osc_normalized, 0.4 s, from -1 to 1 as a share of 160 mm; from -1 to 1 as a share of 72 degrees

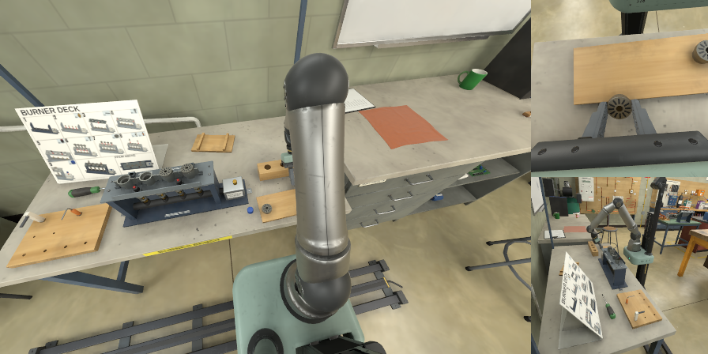R 402 -83 40, -50 -3 -87, -3 100 -1, 35. Base. Camera 6 135 635, 59 -12 -80, -20 -98 0

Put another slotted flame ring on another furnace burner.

[0.008, 0.353, 0.400, 0.001, -0.049, -0.049, 1.00, 0.000, 0.000, 0.000]
